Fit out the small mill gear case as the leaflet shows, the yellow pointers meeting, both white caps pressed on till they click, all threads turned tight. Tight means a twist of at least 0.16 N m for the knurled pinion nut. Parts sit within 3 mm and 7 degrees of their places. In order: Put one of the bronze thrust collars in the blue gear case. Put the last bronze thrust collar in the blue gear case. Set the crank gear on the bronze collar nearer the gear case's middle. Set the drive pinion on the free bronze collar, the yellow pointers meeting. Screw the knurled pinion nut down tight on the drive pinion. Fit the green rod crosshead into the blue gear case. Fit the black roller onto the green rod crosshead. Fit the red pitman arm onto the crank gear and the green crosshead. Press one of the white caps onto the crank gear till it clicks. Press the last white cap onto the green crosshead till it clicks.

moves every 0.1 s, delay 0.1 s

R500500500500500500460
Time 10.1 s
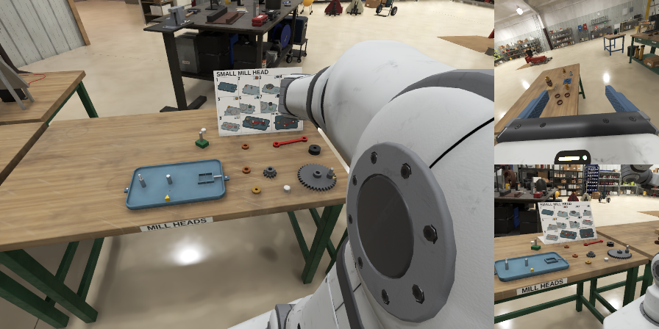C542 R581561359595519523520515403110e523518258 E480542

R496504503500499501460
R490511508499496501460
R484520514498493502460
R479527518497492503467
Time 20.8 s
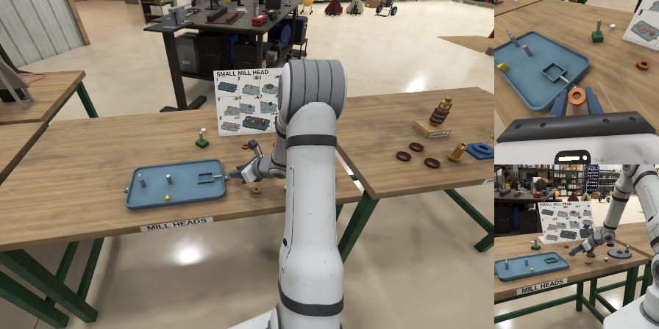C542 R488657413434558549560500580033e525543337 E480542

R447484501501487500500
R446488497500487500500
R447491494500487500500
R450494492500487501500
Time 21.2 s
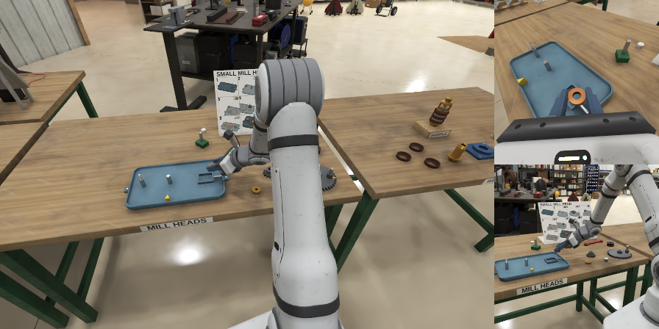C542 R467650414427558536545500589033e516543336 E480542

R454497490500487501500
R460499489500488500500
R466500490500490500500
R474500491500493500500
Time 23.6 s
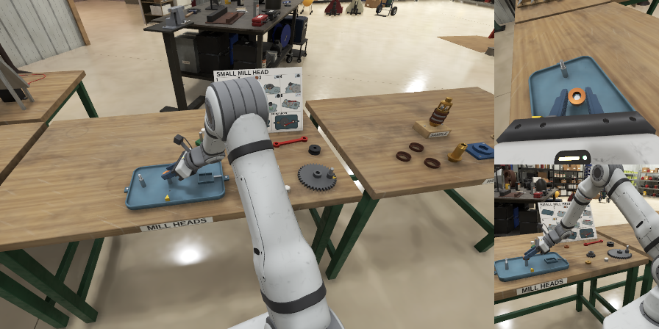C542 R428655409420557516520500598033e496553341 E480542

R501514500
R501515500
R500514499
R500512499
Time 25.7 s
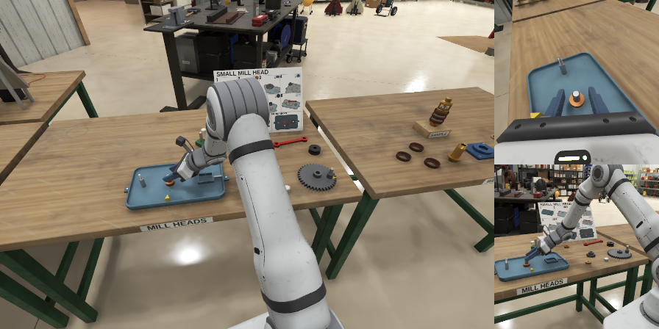C542 R430656410420558518522500598045e497552341 E480542

R540501514498511499500
R547504519498513499513
R550504526499515499500
R550502531500516499500
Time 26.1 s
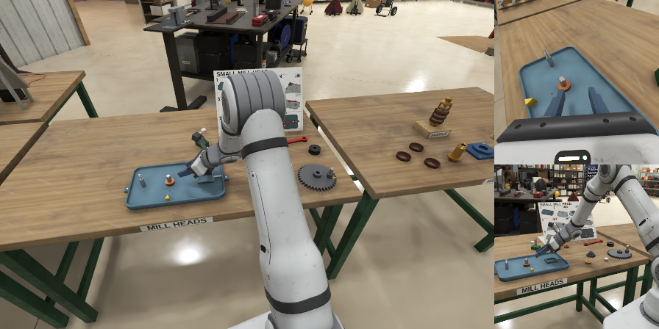C542 R446655415424559527535502594047e505549341 E480542

R549500535500516500500
R548499538500516500500
R546498540501516500500
R544497541502516499500
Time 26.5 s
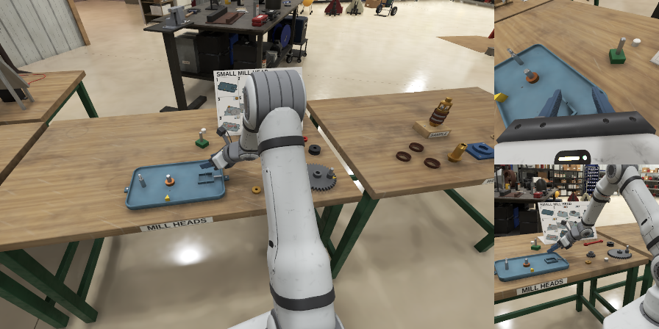C542 R467656428432560543556503583058e513550343 E480542

R544497542502516500500
R544497542502516500500
R542499541502516500500
R539500538501515500500
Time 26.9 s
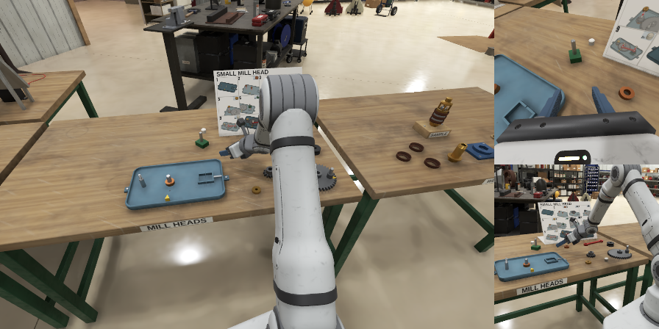C542 R485655445444559558573501569058e520553346 E480542

R534502533501513500500
R529503527501511500500
R523504521501508500500
R517504516501506500500
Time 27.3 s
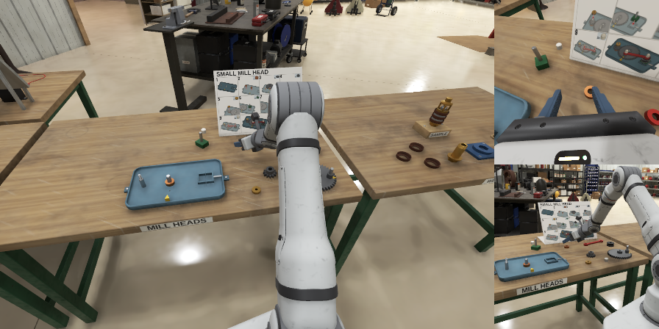C542 R500656459456558569584500554058e524558350 E480542

R509502509500504500500
R503500503
hold
R500500499
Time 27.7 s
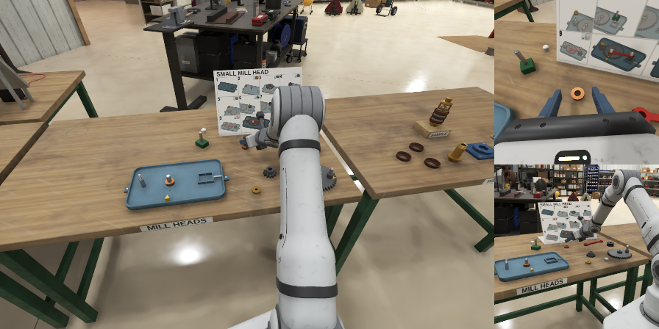C542 R505657463460558571587500549058e526561352 E480542

R500501500
R498506503
R497512506
R495517508
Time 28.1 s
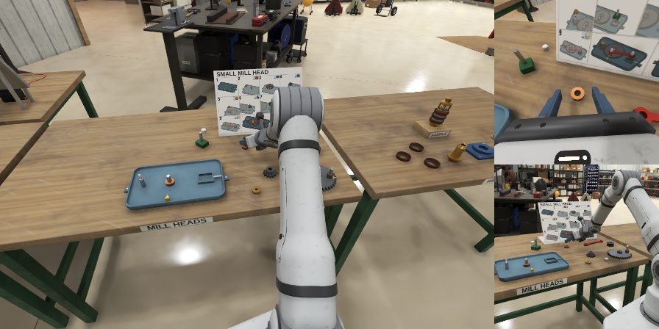C542 R504658464460558571587500549058e525561353 E480542

R495517509
R495516508
R495514508
R496510506501500500500
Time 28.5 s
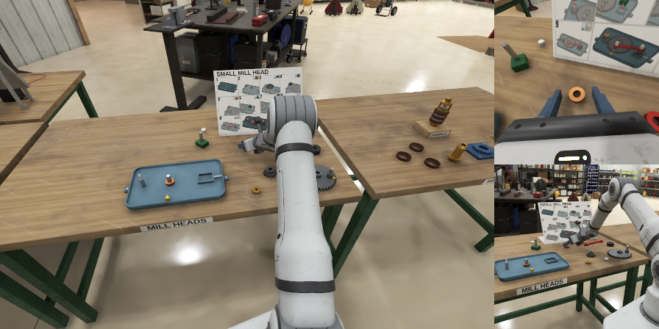C542 R502665467460558571587500549058e524568357 E480542

R497508504
hold
hold
hold
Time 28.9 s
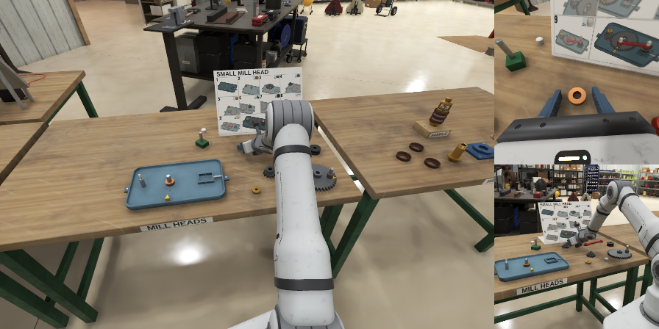C542 R501668469460557572587500549058e524571359 E480542

hold
hold
R500500500500500500464
hold
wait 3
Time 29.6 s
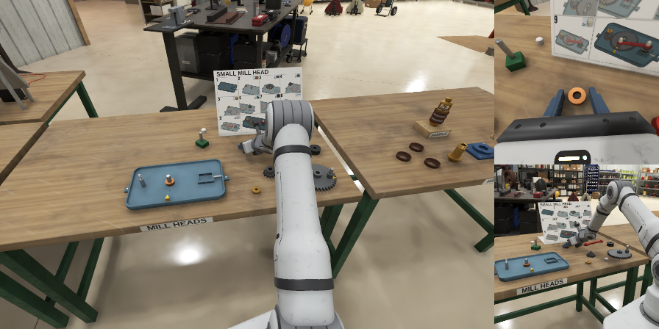C542 R501668469460557572587500549042e524571359 E480542

hold
hold
hold
R499494499
R496485498500499500500
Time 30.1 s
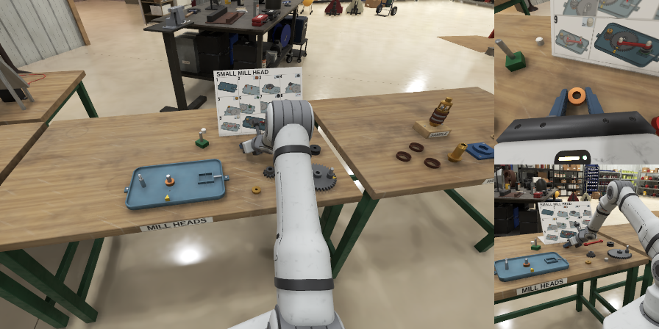C542 R501668469460557572587500549033e524571359 E480542

R489479496500497500500
R480479493500495500500
R470483488500493500500
R460487483500491500500
